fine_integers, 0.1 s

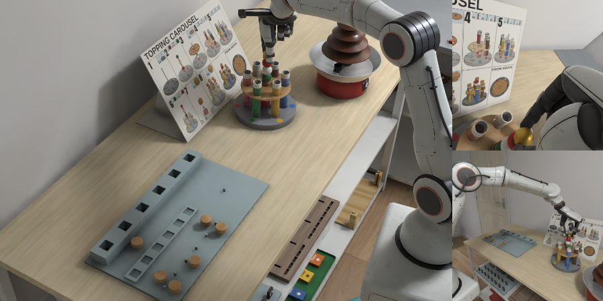R 643 -421 218, -1 0 -100, 45 -89 0, 10, tips 19 44 177, 23 88 179, 9 63 99, -14 59 88, -31 58 80. Base. Camera 114 1178 1290, 29 -70 -66, -92 -39 0
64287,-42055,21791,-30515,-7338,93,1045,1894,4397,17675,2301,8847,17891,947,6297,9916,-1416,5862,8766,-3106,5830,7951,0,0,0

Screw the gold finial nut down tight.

64262,-42040,21841,-30507,-7324,111,1298,2093,4097,17675,2201,9147,17891,944,6287,9916,-1421,5861,8763,-3072,5831,7968,-14,-19,0
